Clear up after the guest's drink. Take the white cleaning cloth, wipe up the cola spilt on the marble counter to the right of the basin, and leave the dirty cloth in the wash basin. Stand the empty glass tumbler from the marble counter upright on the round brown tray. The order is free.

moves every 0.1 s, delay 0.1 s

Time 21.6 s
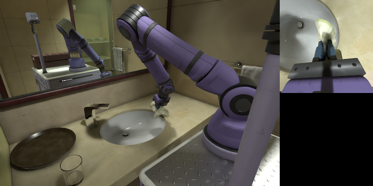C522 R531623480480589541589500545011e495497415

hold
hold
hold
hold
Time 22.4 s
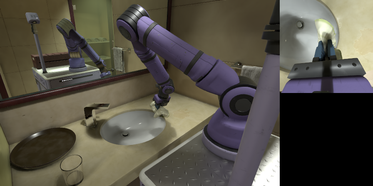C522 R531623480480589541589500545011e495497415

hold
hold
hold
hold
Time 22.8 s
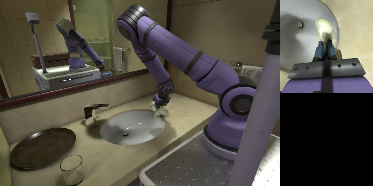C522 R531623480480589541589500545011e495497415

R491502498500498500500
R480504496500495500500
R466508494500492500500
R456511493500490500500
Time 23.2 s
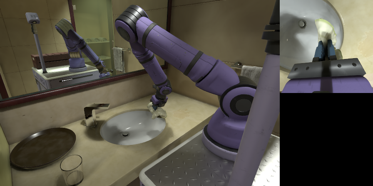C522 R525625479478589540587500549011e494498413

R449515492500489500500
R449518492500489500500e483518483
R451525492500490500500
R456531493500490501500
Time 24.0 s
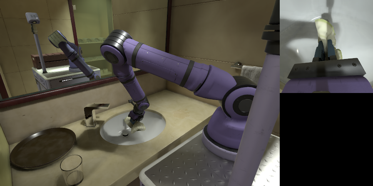C522 R487651475469589532572500569011e480519404

R488545497
R493537498500498500500
R497526499
R500518499
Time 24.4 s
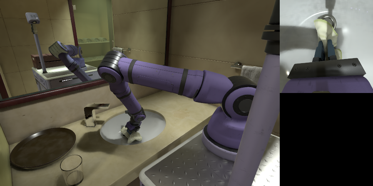C522 R482669474468589531570500571011e475538404

R501509499
hold
hold
hold
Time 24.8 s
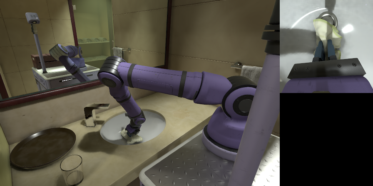C522 R482673474468589532570500571011e474543404

R500499500500499500540
R500499500500499500540
R501499500500500500540
R501499499500500501540
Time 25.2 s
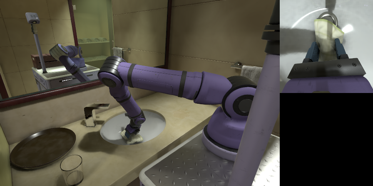C522 R482673474468589531570500572058e474543405

R501499499500500501528
hold
hold
hold
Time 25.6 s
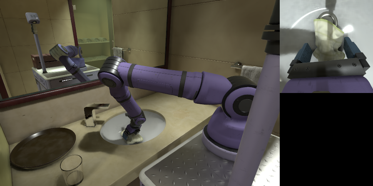C522 R483673474467589531570500572093e474543405

hold
hold
hold
hold
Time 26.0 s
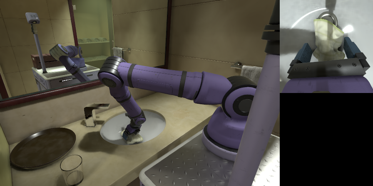C522 R482673474467589531570500572093e474543405

R500499500
hold
hold
R500499499
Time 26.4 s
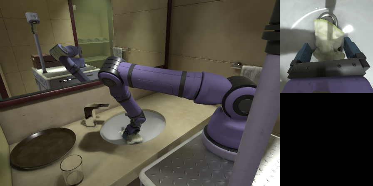C522 R482673474467589531570500572093e474543405

hold
R500497499
R501490496500499500500
R501480492e499485489
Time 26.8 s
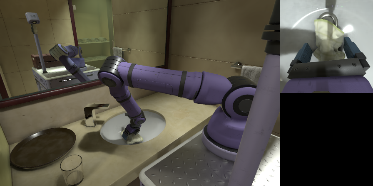C522 R482673474467589531570500572093e474543405

R501467487501498500500e500472484
R501457482501497500500e503460482
R502451480500496500500e507453481
R500449477500496500500
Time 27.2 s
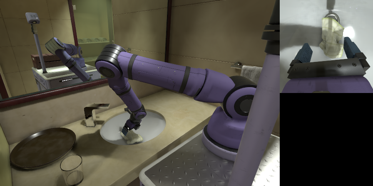C522 R483658467466589531567500574093e475531398

R499450475500496500500
R496452471500496501500
R492456466500495501500
R488460462500494500500e517458465
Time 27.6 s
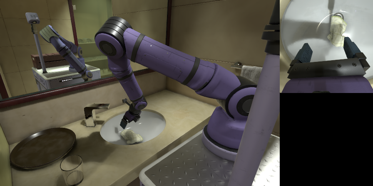C522 R481637456463589529562500578093e480509388

R484466460501493500500
R481470456501493501500
R479477454500493501500
R476482452500493501500
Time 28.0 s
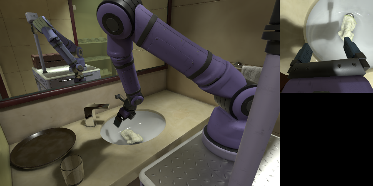C522 R474623438460588526554500584093e488493372

R475484451500493501500
R475485452500493501500
R475486453500493501500
R475486451501492501500
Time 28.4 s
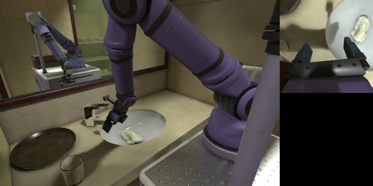C522 R463616417457588521544500590093e495484357

R475486451501492501500
R475486451500493501500
R475488452500493501500
R475490451500493501500
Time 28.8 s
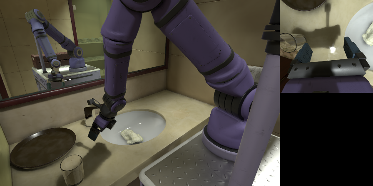C522 R451611396454587517534500594093e503478346

R475495449500494501500
R476500451500495501500
R476506454500495501500
R478510458500496501500
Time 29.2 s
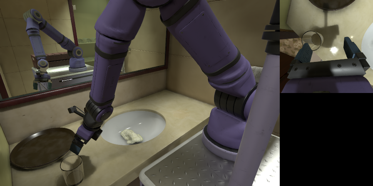C522 R440610375451586513526500597093e506477337

R485509469500497500500
R491506479500498500500
R496502491
R499500495
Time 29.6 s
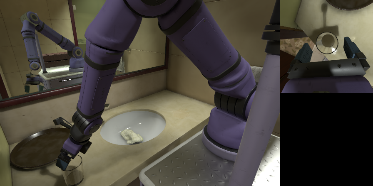C522 R433614363451586511522500598093e505482331

hold
hold
hold
hold
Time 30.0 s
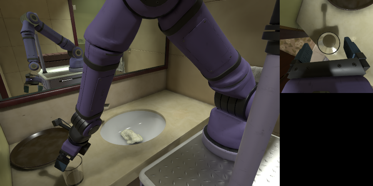C522 R433614363451586511522500598093e505482330

hold
R502499501
hold
hold
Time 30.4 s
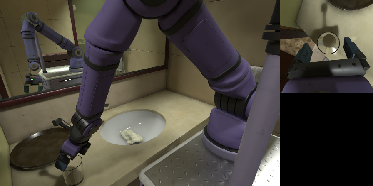C522 R433614363451586511522500598093e505482330

hold
R500505501
R498512503
R498517503
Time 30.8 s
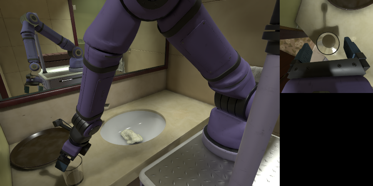C522 R433616363451586511522500598093e504483330

R499519501
R499520500
R499519500
R499516500
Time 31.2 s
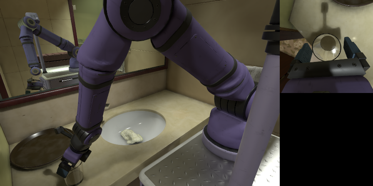C522 R432625364451586511522500598093e499491327

R500512500
R501507500
R501501500
hold
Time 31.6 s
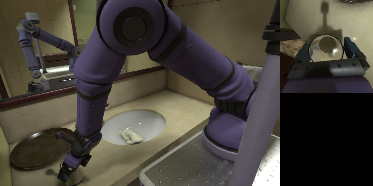C522 R431629364451586511522500598093e496497324

hold
R501499500500500500495
hold
hold
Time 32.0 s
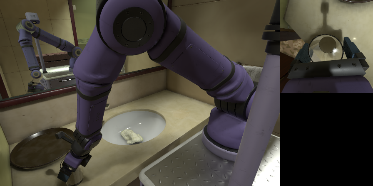C522 R431629364451586511522500598088e496497324

R501498499500500500495
hold
R501499500500500500495
hold
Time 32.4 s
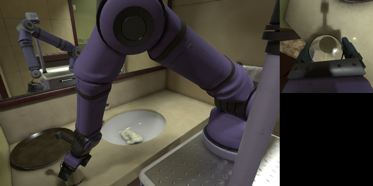C522 R431629364451586511522500598079e496497324

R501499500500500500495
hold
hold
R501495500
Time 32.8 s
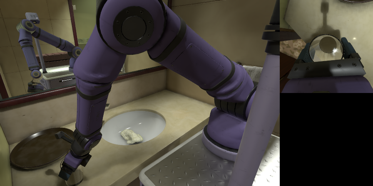C522 R431629364451586511522500598079e496497324

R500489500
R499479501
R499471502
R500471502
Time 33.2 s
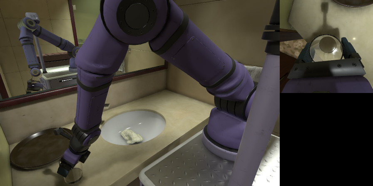C522 R431624365451587511522500598080e498493327

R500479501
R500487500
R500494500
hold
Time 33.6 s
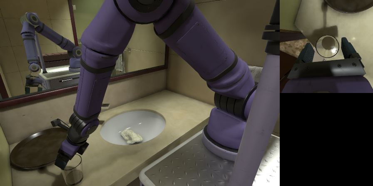C522 R430616365451587511522500598080e502484333

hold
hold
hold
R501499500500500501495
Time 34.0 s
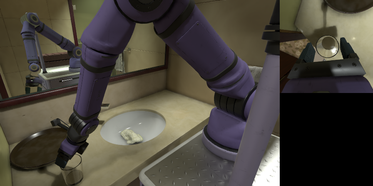C522 R430616365451587511522500598074e502484333

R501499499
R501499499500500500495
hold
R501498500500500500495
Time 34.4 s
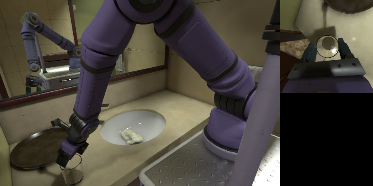C522 R430616365451586511522500598064e502484332

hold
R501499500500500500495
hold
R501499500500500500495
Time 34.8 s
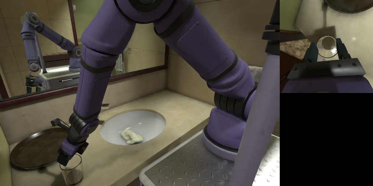C522 R430616365451586511522500598054e502484333

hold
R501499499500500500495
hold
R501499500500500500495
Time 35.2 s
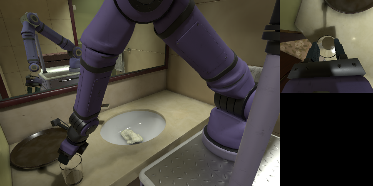C522 R430616365451587511522500598044e502484333

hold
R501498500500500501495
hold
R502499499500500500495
